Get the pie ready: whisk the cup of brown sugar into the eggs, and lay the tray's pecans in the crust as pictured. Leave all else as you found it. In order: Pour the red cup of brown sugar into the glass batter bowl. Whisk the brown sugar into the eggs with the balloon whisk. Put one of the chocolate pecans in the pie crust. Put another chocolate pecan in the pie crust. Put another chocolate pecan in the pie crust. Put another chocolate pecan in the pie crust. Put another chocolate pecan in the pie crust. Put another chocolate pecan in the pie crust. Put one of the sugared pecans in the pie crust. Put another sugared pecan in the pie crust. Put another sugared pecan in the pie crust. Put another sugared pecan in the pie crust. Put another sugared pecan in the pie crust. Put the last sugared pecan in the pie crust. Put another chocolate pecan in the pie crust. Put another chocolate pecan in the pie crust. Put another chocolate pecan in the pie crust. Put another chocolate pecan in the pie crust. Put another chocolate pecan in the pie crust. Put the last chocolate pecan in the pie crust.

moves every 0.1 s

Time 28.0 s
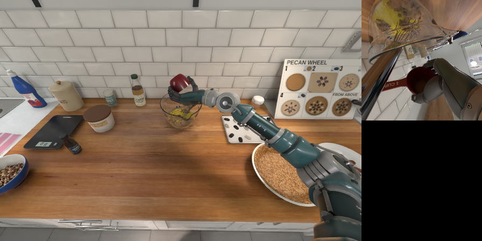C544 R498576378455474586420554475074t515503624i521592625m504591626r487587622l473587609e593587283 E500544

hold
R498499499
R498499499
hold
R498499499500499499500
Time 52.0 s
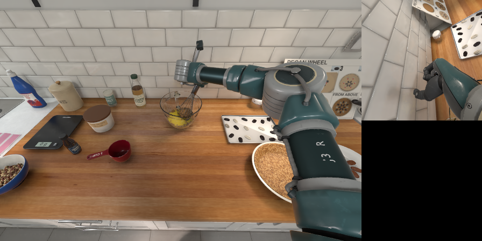C544 R522576411492529595591541496010t515516624i522542564m504539565r491535562l481529564e556540307 E500544

R459498491
R470498470
R494498460i498501500m502502500r499503497
R518499463i498502501m503502500
R534500482i498503501m503503500
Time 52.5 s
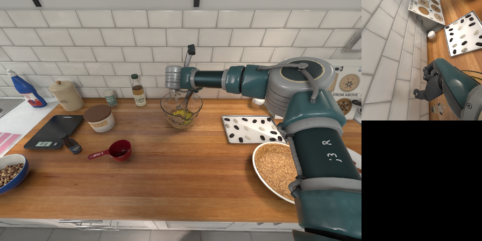C544 R516576398492528596591541496010t515516624i520542565m507541565r490535563l481529564e557538307 E500544

R539500504i499503499m502503498r499502496
R526500527i500501498m500502496r499501495
R506500538i501499496m497500495r499501494
R479499533
R462498517
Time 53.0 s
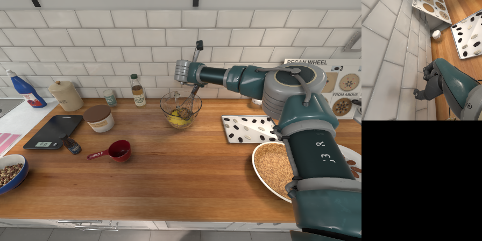C544 R522576411492529595591541496011t515516624i520542564m505541564r490534561l481529563e556541307 E500544

R459498491i501499499m500499499r500503498
R470499470r501503498
R495499460m501499499e517488495
R518499463i500501499
R534500482m500500497r500502496
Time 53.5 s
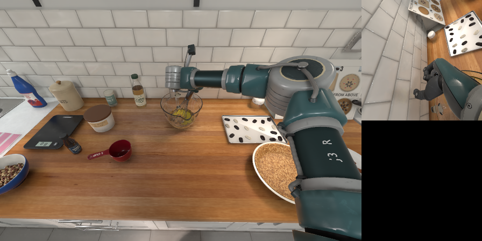C544 R516576398492527596591541496010t515516624i521542564m506540565r491535563l481529564e557537307 E500544

R539500504i500502498r499501495
R526500527
R506499538
R480499529
R467499513i500499499m499501499r500503497
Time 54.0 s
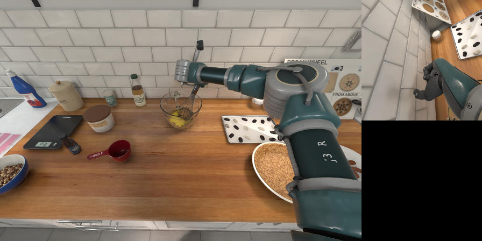C544 R520576411492529595591541496010t515516624i521542564m506540564r491534562l481529563e557540307 E500544

R473499501
Ri499499499m499502499
R499498498i499500498m500502497r499502496
Ri499501497r499502495
Rm501501496r499501495
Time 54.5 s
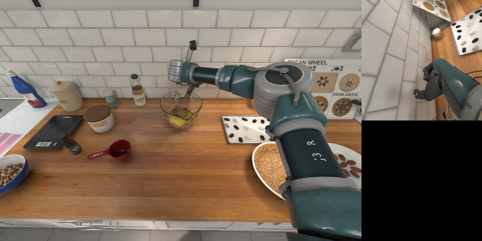C544 R516576411492528596591541496010t515516624i520542564m505541565r490535562l481529563e551540308 E500544

hold
R498499499
hold
hold
hold
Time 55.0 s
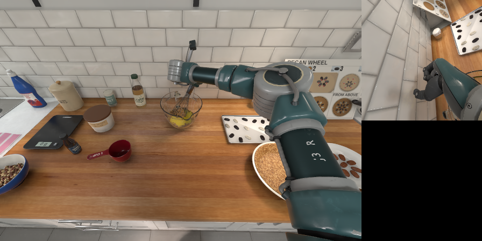C544 R516576411492528596591541496010t515516624i520542564m506541564r490534562l481529563e551540308 E500544

hold
hold
hold
hold
hold
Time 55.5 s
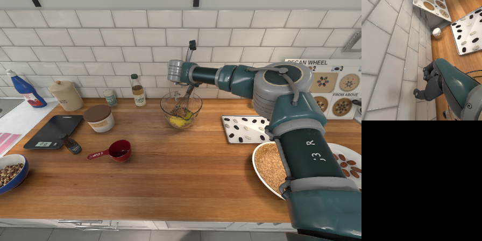C544 R516576411492528596591541496010t515516624i520542564m506541564r490534562l481529563e551541308 E500544

hold
hold
R516499497
R531499492
R528499476
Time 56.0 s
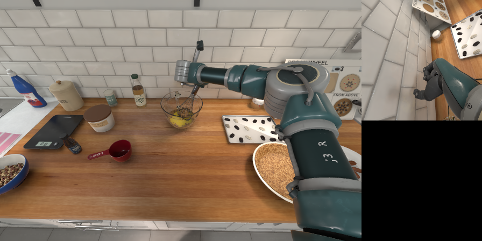C544 R524576409492528596591541496010t515516624i520542564m506541564r490534562l481529563e557540307 E500544

R508499462
R481499464i501500500m499500500r500503497
R463499479i502501500
R458501505i503501500m499499499r501503497
R468500526m499500498
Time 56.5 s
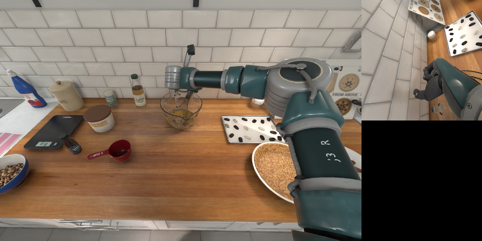C544 R512576402492528596591540496010t515516624i522542565m505540565r491535562l481529564e557538307 E500544

R493499537i501501498m500500496r500502496
R516499534i498501498r499502495
R536498516
R541499494i497499499m501501499r499502497
R529499472i497498499m501502499r499502497e537488490
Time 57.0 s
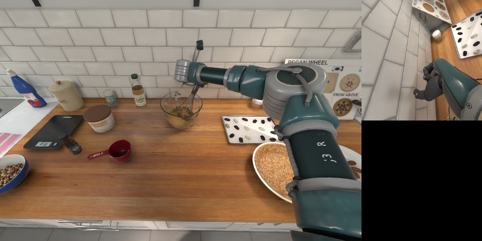C544 R524576410492528596591541496010t515516624i520542564m505540565r490534562l481529563e557540307 E500544

R508499460i498498498e528488490
R481498464i499498497m501503498r499502496
R463499479i502499497r499502495
R458500505i503501497m500502496
R468501526
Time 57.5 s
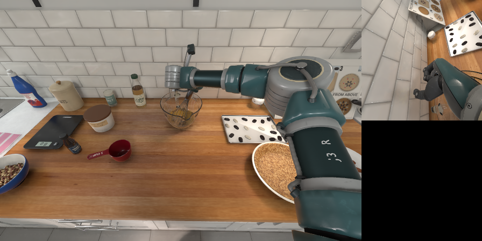C544 R512576402492528596591541496010t515516624i521541563m506541564r490534562l481529563e557537307 E500544

R492500537
R516499534
R535498516
R541498494
R529498472i499501501m499499500r500503497
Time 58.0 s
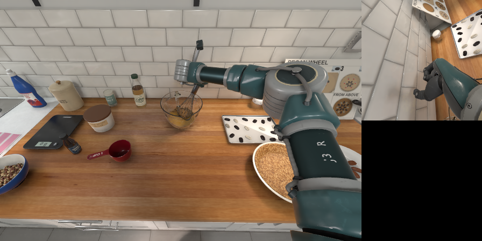C544 R524576410492528596591541496010t515516624i521541563m506541564r490534562l481529563e556540307 E500544

R508498460i499502501m499498499
R481499464i498503501m498497499r501503497
R463499479i499503500m499498498
R458501504i499502499m499499497r500502495
R468500526i501500498m501501496r499501494
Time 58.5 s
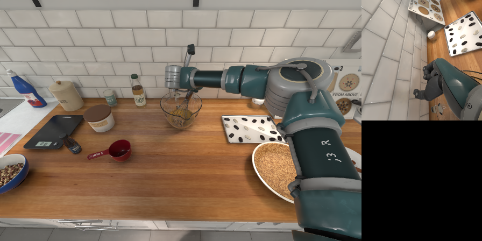C544 R512576402492528596591541496010t515516624i519544565m504539565r491535562l481529564e557538307 E500544

R492500537
R516499534
R536498516i501498499m501502500r499503498
R541498494i501496499m501504500
R529499472i501495498e538489490
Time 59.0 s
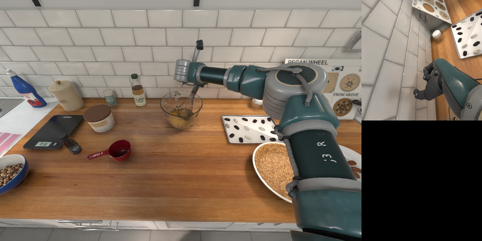C544 R524576410492528596591541496010t515516624i521541564m506541565r490535563l481529564e557540307 E500544

R508499460m500504499
R481499464i500499497m499502497r500502496
R463499479i499502498m499501496r500502495
R458500505
R468500526
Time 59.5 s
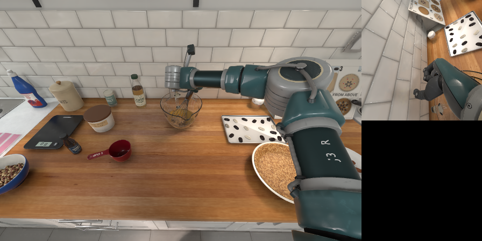C544 R512576402492528596591540496010t515516624i521540563m505542565r491535562l481529564e557538307 E500544

R493500537i500504501m500497499r499502497
R516499534i500505502m501495498r499502496
R535498516i500505502m501495497
R541498494i500504500m501497496r500502495
R530498472i500501498m500501496
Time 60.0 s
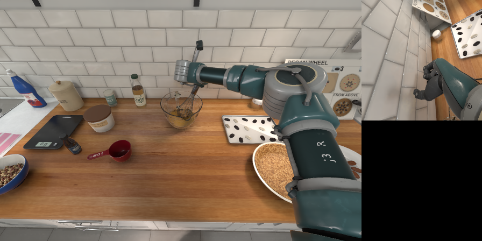C544 R524576410492528596591541496010t515516624i521546565m506537564r490534562l481529564e557540307 E500544

R509499460i500497496m499503498
R481499464
R462499479i500496499m499504500r500503497
R458501504i500496500m500505501
R469500526i501496500m500505501r499503497
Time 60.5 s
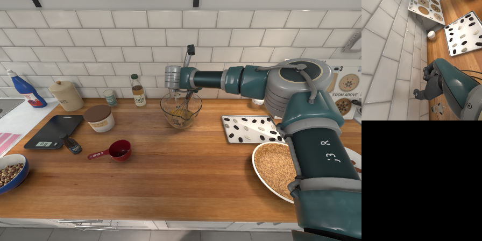C544 R512576402492528596591541496010t515516624i521540564m505541566r491535562l481529564e557538307 E500544

R493500537m500504499r499502496
R516499535i500500498m500502497
R535498516i499503498m500499495r499501495
R541498494
R529498471
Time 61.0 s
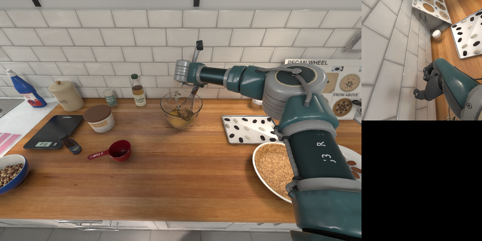C544 R524576410492528596591541496010t515516624i520541564m505542565r490534562l481529563e557541307 E500544

R509499460i500502500m500496499r500503497e529488490
R481499464i501503500m500495499r501503498
R463499479i501503499m500495498
R458501505
R469500526i500500498m501501497r500502496
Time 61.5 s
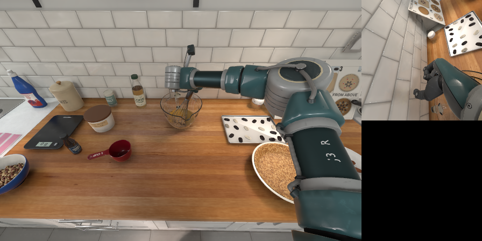C544 R512576402492528596591541496009t515516624i521544564m505537564r491535563l481529564e557538307 E500544

R494500533i500498498m501503498r499502495
R516499528
R520498516
hold
hold
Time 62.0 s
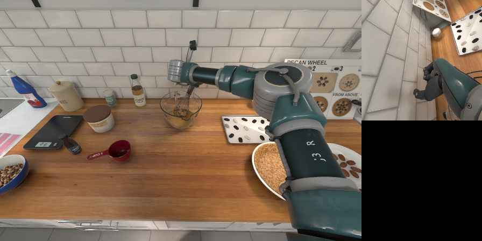C544 R516576411492528596591541496009t515516624i521542564m506539564r491534562l481529563e551541308 E500544

hold
hold
hold
hold
hold
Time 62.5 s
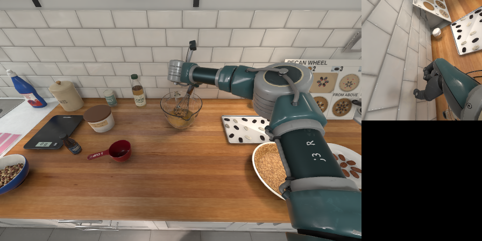C544 R516576411492528596591541496009t515516624i521542564m506539564r491534562l481529563e551541308 E500544

hold
hold
hold
hold
hold
